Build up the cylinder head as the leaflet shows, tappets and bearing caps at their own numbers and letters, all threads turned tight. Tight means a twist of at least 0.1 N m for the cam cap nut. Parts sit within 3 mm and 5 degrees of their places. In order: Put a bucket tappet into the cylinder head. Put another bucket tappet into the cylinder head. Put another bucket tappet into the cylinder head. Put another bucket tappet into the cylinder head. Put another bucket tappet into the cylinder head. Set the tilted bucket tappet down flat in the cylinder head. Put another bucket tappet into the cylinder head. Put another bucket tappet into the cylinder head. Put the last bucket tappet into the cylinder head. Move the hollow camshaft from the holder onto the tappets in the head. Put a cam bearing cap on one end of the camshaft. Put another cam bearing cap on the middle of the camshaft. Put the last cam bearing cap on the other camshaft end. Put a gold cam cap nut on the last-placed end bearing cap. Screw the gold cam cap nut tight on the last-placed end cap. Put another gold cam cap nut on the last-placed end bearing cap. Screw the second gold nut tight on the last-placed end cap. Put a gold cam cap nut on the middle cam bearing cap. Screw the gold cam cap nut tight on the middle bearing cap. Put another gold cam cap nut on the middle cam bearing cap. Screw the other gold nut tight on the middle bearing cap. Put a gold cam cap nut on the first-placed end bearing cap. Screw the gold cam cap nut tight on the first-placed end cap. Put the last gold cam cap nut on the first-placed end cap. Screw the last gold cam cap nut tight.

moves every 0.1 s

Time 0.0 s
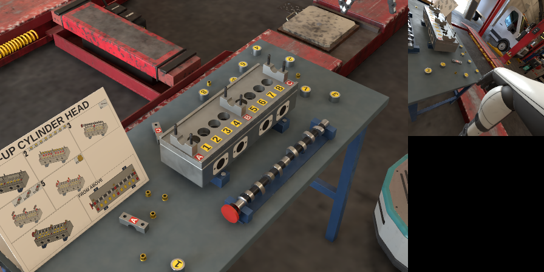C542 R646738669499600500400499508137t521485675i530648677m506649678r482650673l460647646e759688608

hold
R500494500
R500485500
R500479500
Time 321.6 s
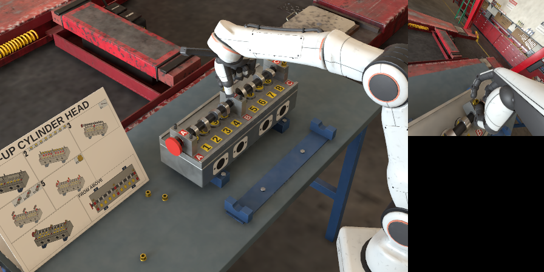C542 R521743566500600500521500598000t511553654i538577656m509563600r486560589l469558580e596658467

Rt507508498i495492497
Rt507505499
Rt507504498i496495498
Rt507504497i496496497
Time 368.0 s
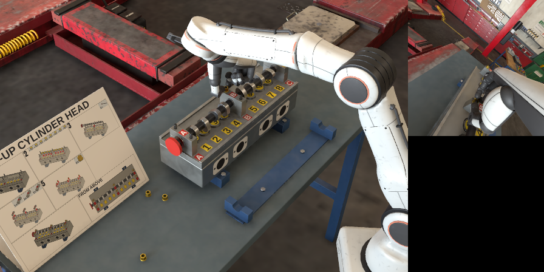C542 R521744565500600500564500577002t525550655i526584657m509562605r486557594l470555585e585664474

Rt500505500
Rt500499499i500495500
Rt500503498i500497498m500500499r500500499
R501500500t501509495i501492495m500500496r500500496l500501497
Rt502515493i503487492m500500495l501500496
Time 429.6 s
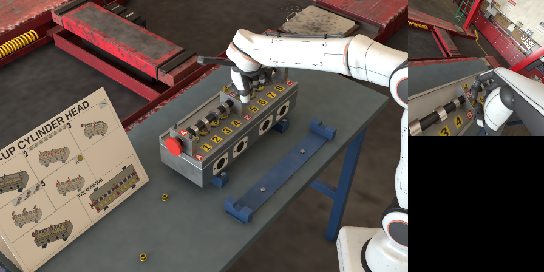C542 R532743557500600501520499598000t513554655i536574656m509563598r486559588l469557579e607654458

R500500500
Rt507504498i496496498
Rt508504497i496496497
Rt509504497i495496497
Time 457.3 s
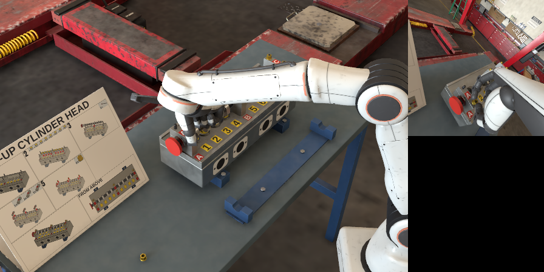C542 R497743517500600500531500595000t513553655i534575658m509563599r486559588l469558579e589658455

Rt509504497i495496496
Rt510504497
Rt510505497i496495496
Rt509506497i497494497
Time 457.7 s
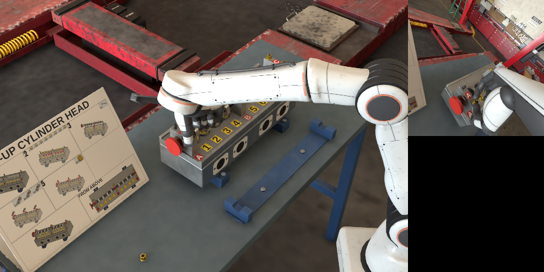C542 R497743517500600500531500595000t521550655i528578658m509563599r486559588l469558579e589658455

Rt507507497
Rt503500500i498501500
Rt502497499i499503499
Rt501495499i499505499
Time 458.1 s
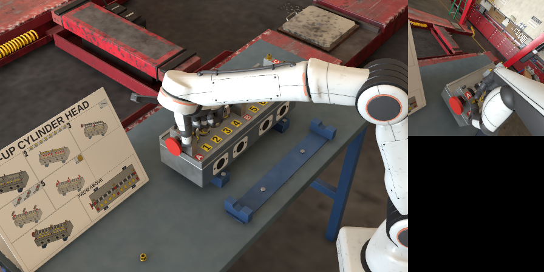C542 R497743517500600500531500595004t525547655i526581657m509563599r486559588l469558579e589658455

Rt498497499i501504499
Rt493499500i506501500
Rt488504500i510497500
Rt488506500i511494500
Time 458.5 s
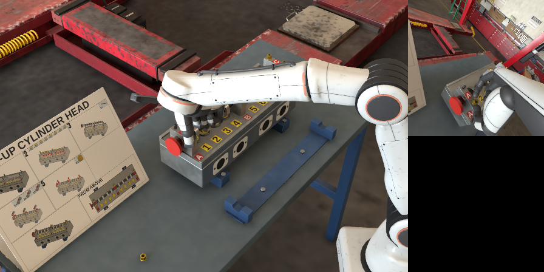C542 R497743517500600500531500595006t517546654i532582657m509563599r486559588l469558579e589658455

Rt493507500i506494500
Rt500507500i500493499
Rt505508499i495492498
Rt507508498i495492497
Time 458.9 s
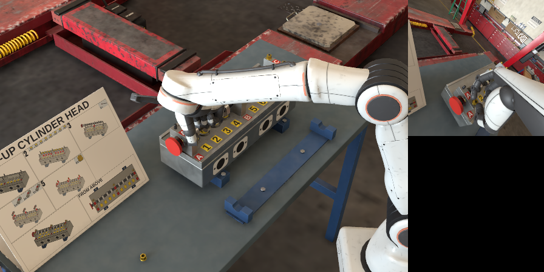C542 R497743517500600500531500595000t511554655i536574657m509563599r486559588l469558579e589658455

Rt507505498i496495497
Rt508504498
Ri495495496
Rt508505497i495495496
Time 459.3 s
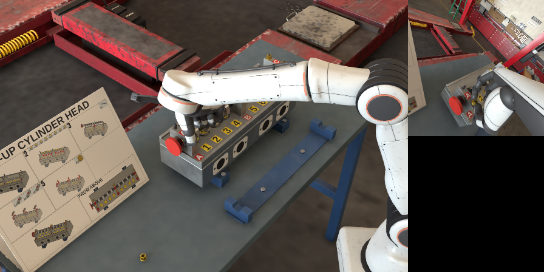C542 R497743517500600500531500595000t514552656i534576658m509563599r486559588l469558579e589658455

Rt509505497i495495496
Rt509506496i496494495
Rt508506496i496494496
Rt508507496
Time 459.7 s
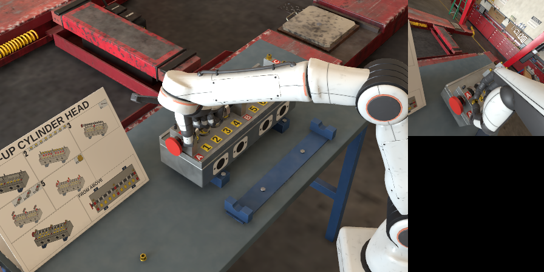C542 R497743517500600500531500595001t522549655i527579658m509563599r486559588l469558579e589658455

hold
Rt502499499i499502499
Rt501496499i499504499
Ri500504500
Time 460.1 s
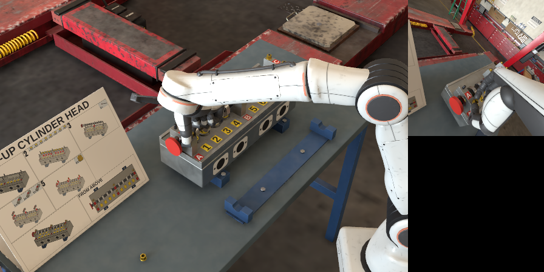C542 R497743517500600500531500595005t524546654i526582657m509563599r486559588l469558579e589658455

Rt495498500i504502500
Rt490501500i509499500
Rt487505500i511495500
Rt491507500i508494500
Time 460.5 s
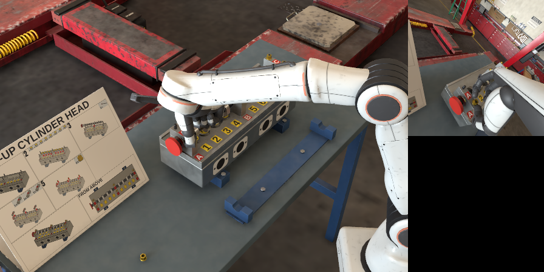C542 R497743517500600500531500595002t512549654i537580657m509563599r486559588l469558579e589658455

Rt497507500i502494499
Rt504507499i497493498
Rt507508498i495492497
Rt507505499
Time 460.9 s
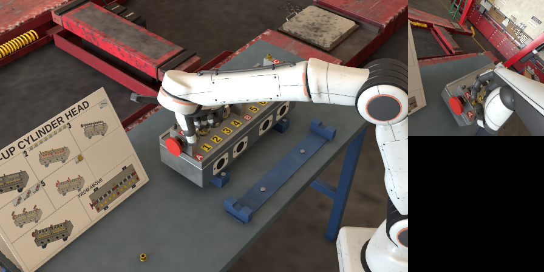C542 R497743517500600500531500595000t512554655i536575657m509563599r486559588l469558579e589658455

R501500500i496495497
Rt507504498i495495497
Rt508504497
Rt509505497i495495496
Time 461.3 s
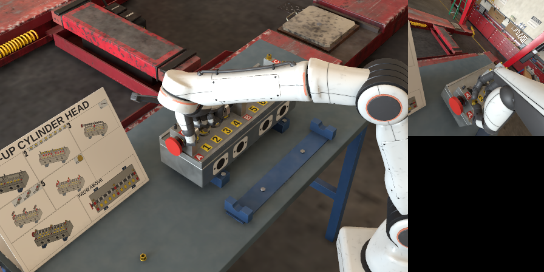C542 R497743517500600500531500595000t516551656i533577658m509563599r486559588l469558579e589658455

Rt509506496i495495496
Rt509506496i495494496
Rt508507496i497494496
Rt507508496
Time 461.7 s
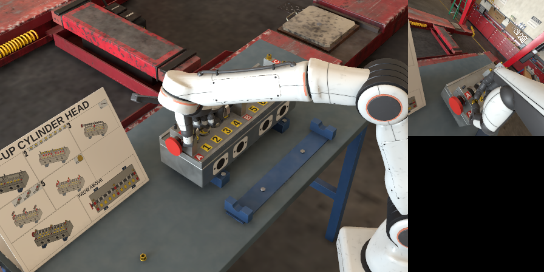C542 R497743517500600500531500595001t522549655i526579658m509563599r486559588l469558579e589658455

Rt503500499i499500499
Rt502497499i500503499
Rt501496500i499504500
Rt497497500i502503500
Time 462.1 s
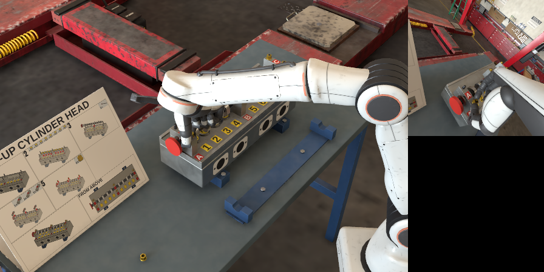C542 R497743517500600500531500595006t524546655i525582657m509563599r486559588l469558579e589658455

Rt492500500i507500500
Rt488504500i511496500
Rt489506500i510494500
Rt494506500i504494500
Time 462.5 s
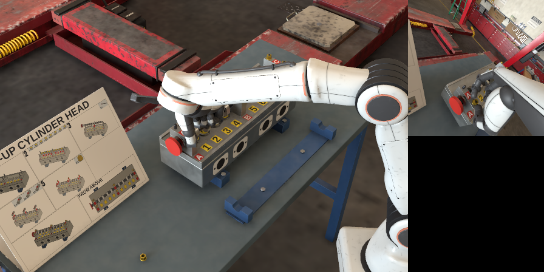C542 R497743517500600500531500595000t511550655i538578658m509563599r486559588l469558579e589658455

Rt501507499i499494498
Rt506508498i495492497
Rt507508498i495493497
Rt507505499
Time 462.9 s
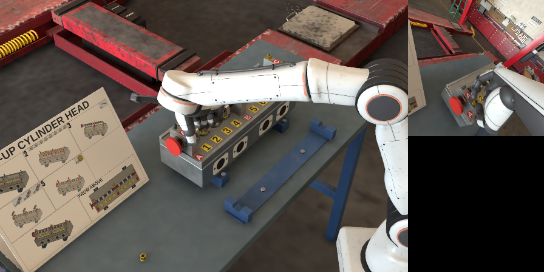C542 R497743517500600500531500595000t512553655i536575658m509563599r486559588l469558579e589658455

Rt508505498i496494497
Rt508505497i495494496
Rt509505497i495495496
Rt509506496i495494495
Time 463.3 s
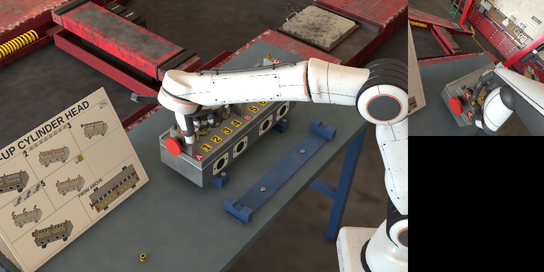C542 R497743517500600500531500595000t517550656i532578659m509563599r486559588l469558579e589658455

Rt509506496i496494495
Rt508507496i497493495
Ri498493496
Rt505508497
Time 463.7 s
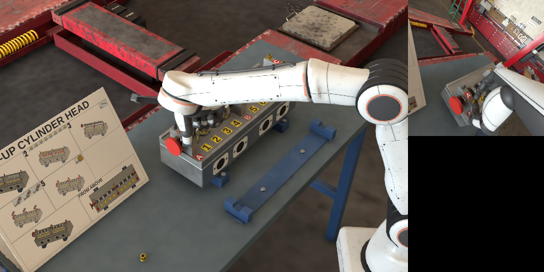C542 R497743517500600500531500595001t524549655i526579658m509563599r486559588l469558579e589658455

Rt501498499i499502499
Rt501495499i499505499
Rt499496500i500504500
Rt494498500i505501500
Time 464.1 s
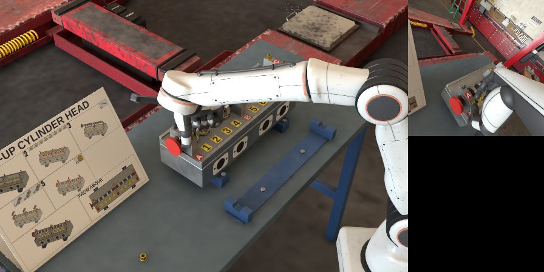C542 R497743517500600500531500595007t524545654i525583657m509563599r486559588l469558579e589658455

Rt489503500i510497500
Rt488506500i512494500
Rt492507500i507494500
Rt499507500i501494499
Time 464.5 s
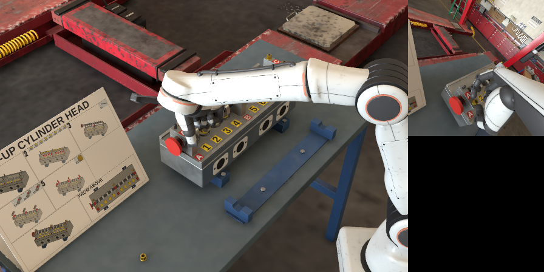C542 R497743517500600500531500595000t510551655i539577657m509563599r486559588l469558579e589658455

Rt504507499i496493498
Rt506508498i494492497
Rt507505499i496495498
Ri496495497
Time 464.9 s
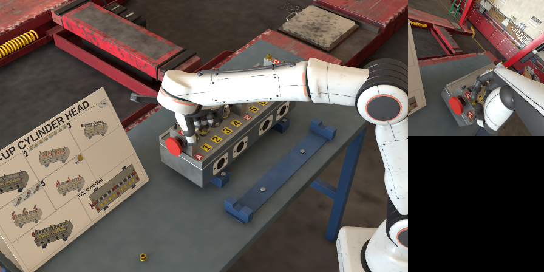C542 R497743517500600500531500595000t512553656i536575658m509563599r486559588l469558579e589658455

Rt508504497i496495496
Rt508504497i495495496
Rt509505496
Rt509506497i496494496
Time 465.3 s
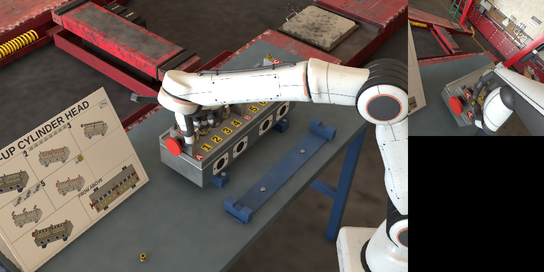C542 R497743517500600500531500595000t517550656i532577658m509563599r486559588l469558579e589658455

Rt509506497i496494496
Rt508507496
hold
Rt503499499i499501499
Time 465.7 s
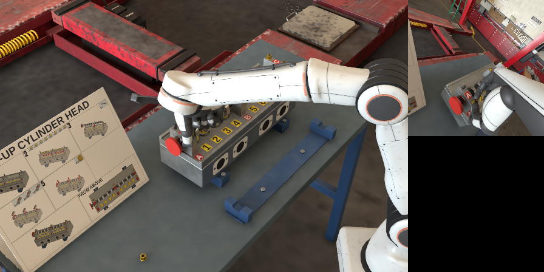C542 R497743517500600500531500595001t523549655i527579658m509563599r486559588l469558579e589658455

Rt502496499i499504499
Rt501496499i499505499
Rt496497500i503503500
Rt490501500i507499500
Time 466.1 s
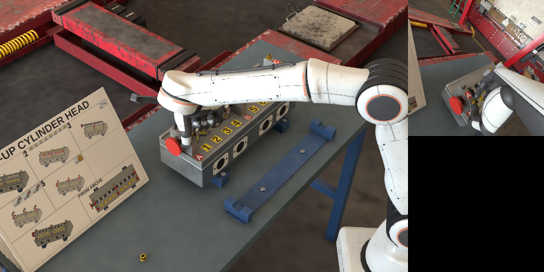C542 R497743517500600500531500595008t522545655i528583657m509563599r486559588l469558579e589658455

Rt487505500i511495500
Rt489507500i509494500
Rt496506500i504494500
Rt503507499i498493498
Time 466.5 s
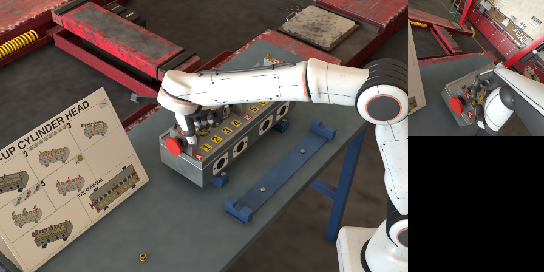C542 R497743517500600500531500595000t510552655i538576657m509563599r486559588l469558579e589658455

Rt507508498i495492497
Rt507506499i495494497
Rt507505499
Rt507505498i495495497
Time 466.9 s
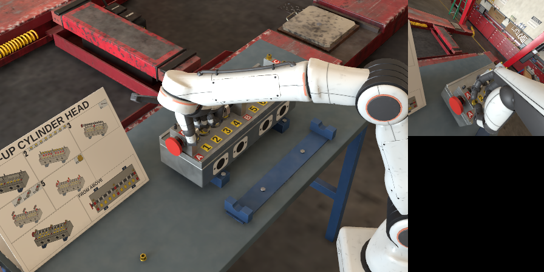C542 R497743517500600500531500595000t513553656i535575658m509563599r486559588l469558579e589658455

Rt508505497
Rt508505497i495495496
Rt509505496i496495495
Rt509506496i496494495
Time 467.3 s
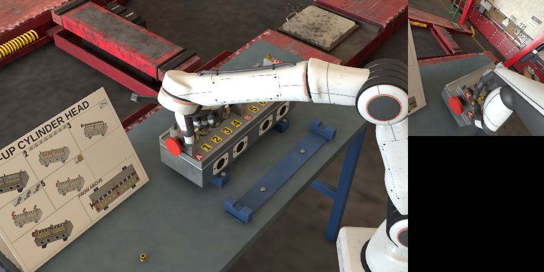C542 R497743517500600500531500595000t519550655i530578658m509563599r486559588l469558579e589658455

Rt508507496i496494496
Rt507507496
Rt504500499i499500499
Rt502497499i500502499
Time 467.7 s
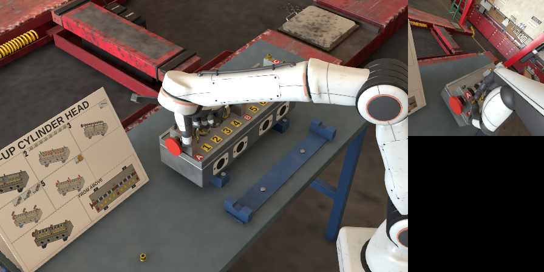C542 R497743517500600500531500595002t524548655i526580658m509563599r486559588l469558579e589658455

Rt501496500i500504500
Rt498497500i501503500
Rt493499500i506501500
Rt488503500i510497500
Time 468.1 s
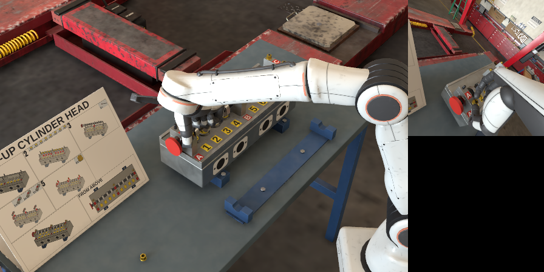C542 R497743517500600500531500595007t520545655i530583657m509563599r486559588l469558579e589658455

Rt488506500i511494500
Rt493507500i506494500
Rt500507499i500494498
Rt505508498i495492497
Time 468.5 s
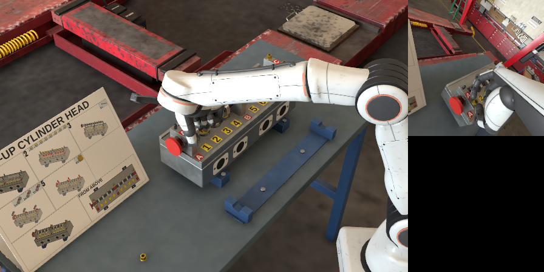C542 R497743517500600500531500595000t511554654i537575656m509563599r486559588l469558579e589658455

Rt506508498i494492497
Rt507505499i495494498
Rt508505498i496495497
Rt508505497i496495496
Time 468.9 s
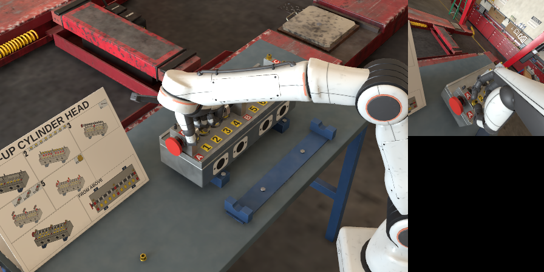C542 R497743517500600500531500595000t514552656i535576658m509563599r486559588l469558579e589658455

Rt509505497i496495496
Rt509505496i495494495
Rt509506496i495494495
Rt508507497i496494496
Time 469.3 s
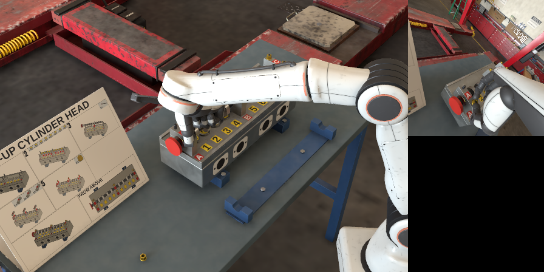C542 R497743517500600500531500595000t520549655i528579658m509563599r486559588l469558579e589658455

Rt507507497
hold
Rt502499499i499501499
Rt501496500i499504500
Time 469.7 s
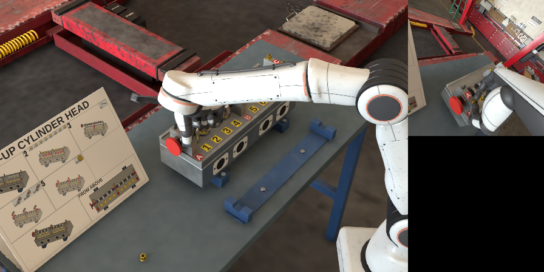C542 R497743517500600500531500595003t524548655i526580657m509563599r486559588l469558579e589658455

Rt500496500i499504500
Rt496498500i504502500
Rt490501500i509499500
Rt487505500i511495500
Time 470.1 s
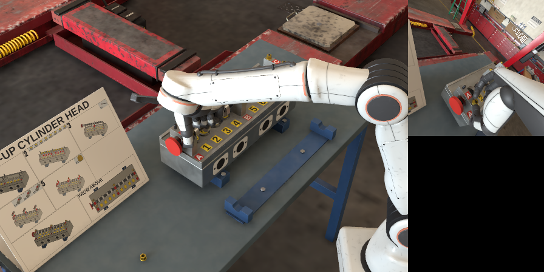C542 R497743517500600500531500595005t517546655i533582658m509563599r486559588l469558579e589658455

Rt490507500i508494500
Rt497507500i502494499
Rt504507499i497493498
Rt507508498i495492497
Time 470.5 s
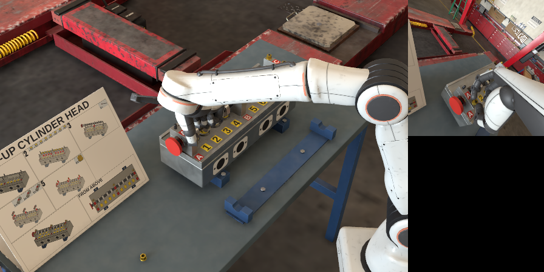C542 R497743517500600500531500595000t512554655i536575657m509563599r486559588l469558579e589658455

Rt507505499
R501500500i496495497
Rt508504497
Rt508504497i495495496
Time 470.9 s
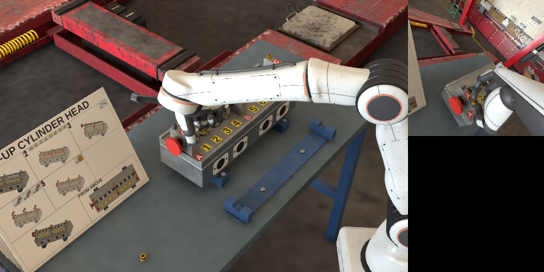C542 R497743517500600500531500595000t514552656i535576658m509563599r486559588l469558579e589658455

Rt509505497i495495496
Rt509506496i495495496
Rt509506496i496494496
Ri497494496
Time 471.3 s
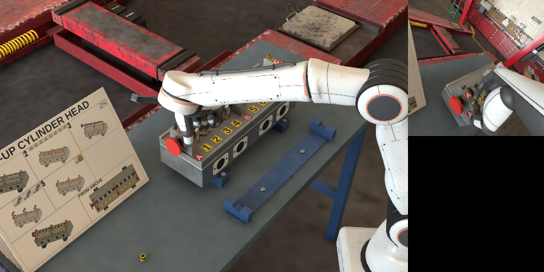C542 R497743517500600500531500595000t521549655i528579658m509563599r486559588l469558579e589658455

Rt507507496
Rt503500499i498501499
Rt502497499i499504499
Rt501495500i499505500
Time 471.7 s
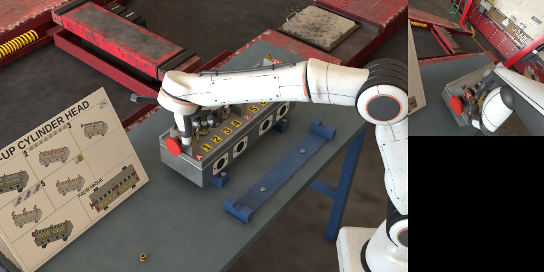C542 R497743517500600500531500595004t524547654i526581657m509563599r486559588l469558579e589658455

Rt498497500i502503500
Rt492500500i507500500
Rt488504500i511496500
Rt488506500i510494500
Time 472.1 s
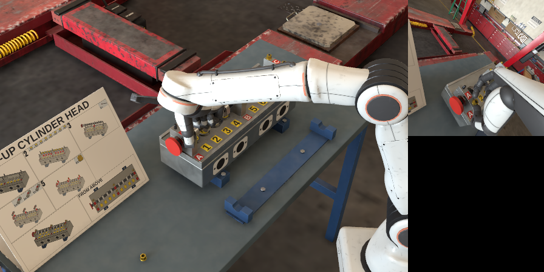C542 R497743517500600500531500595004t514547655i535581657m509563599r486559588l469558579e589658455

Rt494507500i505494500
Rt501507499i499493498
Rt506508498i495492497
Rt507507498i495492497
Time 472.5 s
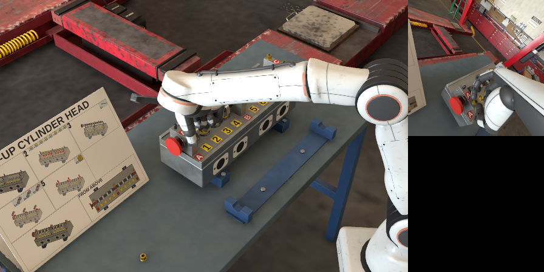C542 R497743517500600500531500595000t512554654i536574657m509563599r486559588l469558579e589658455

Rt507505499i496495498
Rt508504498i496495497
Rt508504497i495495496
Rt509505497i495495496
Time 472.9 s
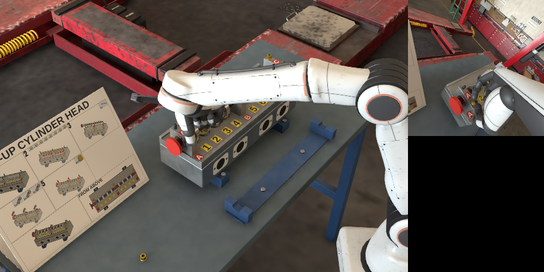C542 R497743517500600500531500595000t515551656i534576658m509563599r486559588l469558579e589658455

Rt509506497i495495496
Rt509506497i496495496
Rt508507496i496494496
Rt508507496
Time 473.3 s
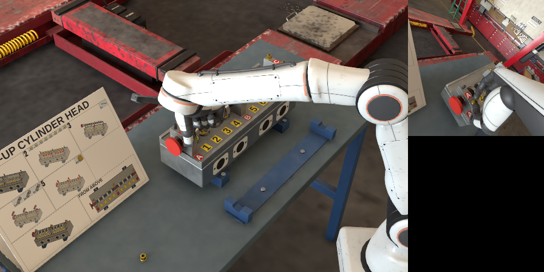C542 R497743517500600500531500595001t522549655i527579658m509563599r486559588l469558579e589658455

hold
Rt502498499i499502499
Rt501495499i499505499
Rt499496499i500504499
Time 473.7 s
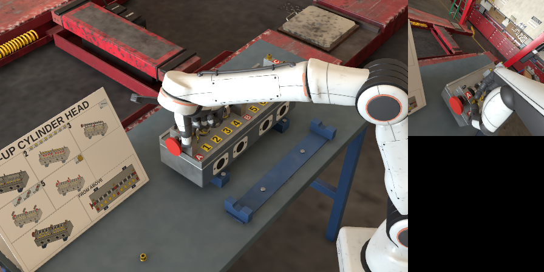C542 R497743517500600500531500595006t524546654i525582657m509563599r486559588l469558579e589658455

Rt494498500i505502500
Rt489503500i510497500
Rt488506500i512494500
Rt492507500i507494500
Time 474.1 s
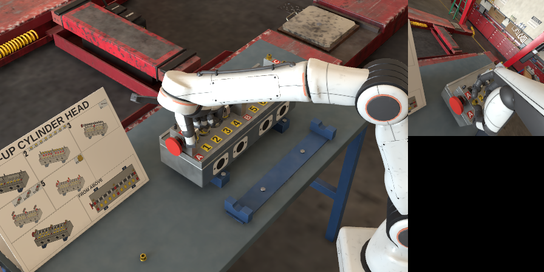C542 R497743517500600500531500595001t512549654i538579657m509563599r486559588l469558579e589658455

Rt499507500i501494499
Rt504507499i496493498
Rt506508498i494492497
Rt507505499
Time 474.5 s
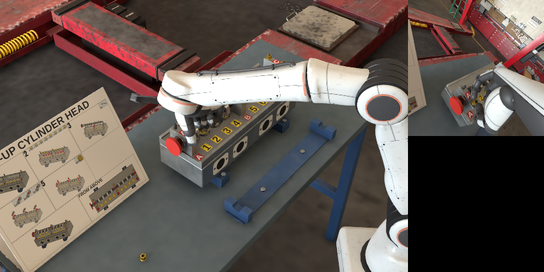C542 R497743517500600500531500595000t512554655i536575657m509563599r486559588l469558579e589658455

Ri496494497
Rt508505497i496495496
Rt508505497i495495496
Rt509505496
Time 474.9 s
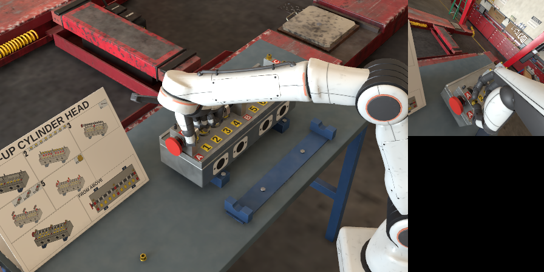C542 R497743517500600500531500595000t516551656i532578658m509563599r486559588l469558579e589658455

Rt509506496i496494496
Rt509506496i496494496
hold
Rt506508497
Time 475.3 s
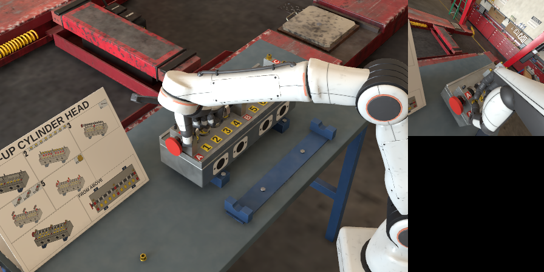C542 R497743517500600500531500595001t523549655i527579658m509563599r486559588l469558579e589658455

Rt502499500i499501499
Rt501496500i499504499
Rt500495500i499504499
Rt496497500i502502500
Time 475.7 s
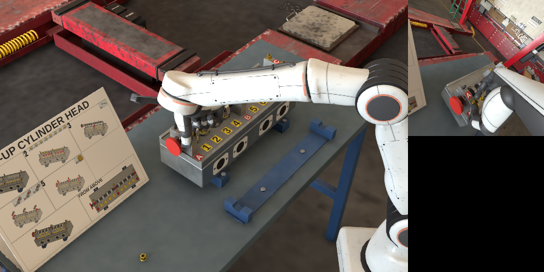C542 R497743517500600500531500595006t524546655i526582657m509563599r486559588l469558579e589658455

Rt491501500i508499500
Rt487505500i511496500
Rt489507500i509494500
Rt496507499i504494499
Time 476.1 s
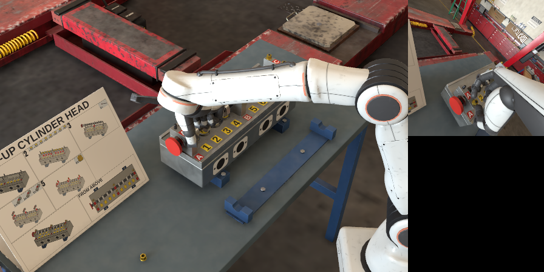C542 R497743517500600500531500595000t511549655i537579657m509563599r486559588l469558579e589658455

Rt503507499i498493498
Rt507508498i495492497
Rt507505499i495494498
hold
